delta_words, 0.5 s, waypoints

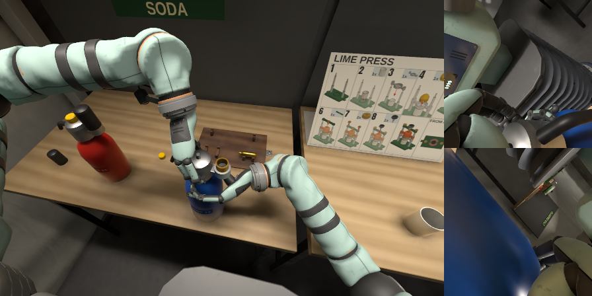R -61 386 215, -90 -1 44, -44 1 -90, 58, tips 8 4 104, 17 82 106, 3 66 105. L -59 323 214, 27 96 11, -4 -11 99, 53, tips 13 -4 104, 17 -70 105, 3 -69 105. Base. Head 12 43. Camera 558, -2 78 62, 100 3 0

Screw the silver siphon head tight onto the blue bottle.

R right 1 down 2 away 1 tipnear 1 close 14t511531497i500479502m501490497 L right 5 up 18 near 1 tipaway 15 ccw 3 tipleft 17 open 28t500515499i500481499m500480500 B500500500 E499500
